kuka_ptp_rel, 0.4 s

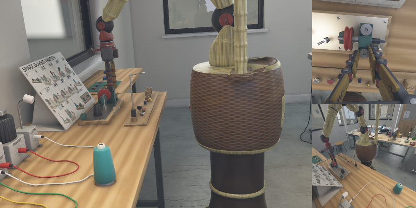R joints 0 16 37 91 0 36 164, 578 -3 108, 0 -1 -100, 27 -96 1, 22. Torso joints 249. Base. Camera -76 1525 471, 27 -92 -28, -96 -26 -7

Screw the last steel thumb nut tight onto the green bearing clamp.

PTP_REL {A1 -0.17, A2 0.28, A3 -0.22, A4 -0.12, A5 -0.50, A6 0.13, A7 -41.91}
GRIP(37.2)
